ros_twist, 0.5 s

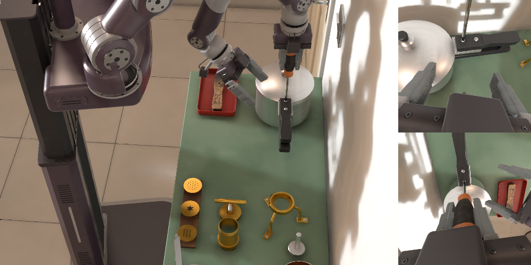R 516 -41 293, 0 -1 -100, -100 10 -1, 30. L 434 -12 176, 65 -35 -67, -47 -88 -1, 93. Base. Camera 185 -1315 1534, 4 65 -76, 100 -9 -2

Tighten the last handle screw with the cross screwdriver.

right_twist: {linear: {x: 0.001, y: -0.002, z: 0.001}, angular: {x: 0.01, y: 0.01, z: -1.11}}
right_gripper: {position: 0.021}
left_twist: {linear: {x: 0.000, y: 0.000, z: 0.000}, angular: {x: 0.00, y: 0.00, z: 0.00}}
left_gripper: {position: 0.093}
cmd_vel: {linear: {x: 0.000, y: 0.000}, angular: {z: 0.000}}
